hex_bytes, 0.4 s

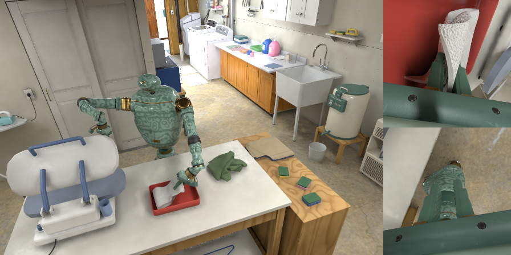R -680 937 1457, 0 100 1, -84 -1 54, 20. L -178 1079 1099, -69 71 -12, -70 -70 -13, 10. Base. Camera 1162, -4 51 86, 100 8 0

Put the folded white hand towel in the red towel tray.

800800800800800800D0B8156718549437F2813FFF800800800
